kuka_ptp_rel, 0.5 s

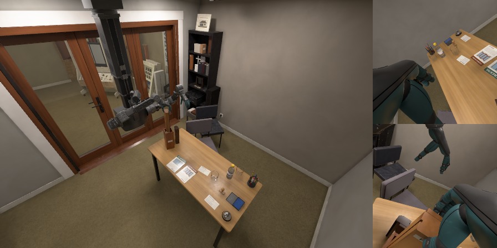R joints 130 -7 -83 68 -61 69 -167, 369 254 570, -1 0 -100, 34 94 0, 43, tips 15 16 124, 21 74 125, 4 75 126, -12 67 122. L joints -6 86 58 105 91 -105 13, 375 514 536, 0 0 -100, -100 0 0, 96, tips 15 12 123, 21 -106 124, 4 -106 125, -13 -107 122. Torso joints 406. Base. Camera 1522 -529 1465, -57 54 -62, 68 73 1

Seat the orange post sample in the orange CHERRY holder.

R: PTP_REL {A1 0.14, A2 -0.13, A3 0.18, A4 -0.43, A5 0.11, A6 0.30, A7 -0.15}
R: GRIP(28.6)
